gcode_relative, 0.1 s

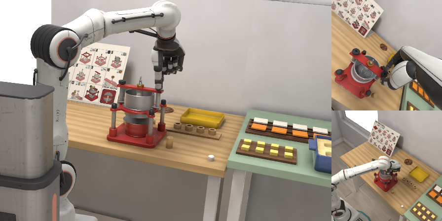R 553 -211 221, 0 0 -100, 100 0 0, 14, tips 20 40 177, 22 89 178, 10 63 99, -14 59 88, -31 58 79. Base. Camera -944 -441 596, 95 13 -30, 16 -98 8

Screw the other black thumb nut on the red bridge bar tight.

G91 G1 X0.0 Y0.0 Z0.0 A0.0 B0.0 C0.0 S14.3
M100 (thumb) -6.4 2.3 0.0
M100 (index) 6.5 -2.3 0.0
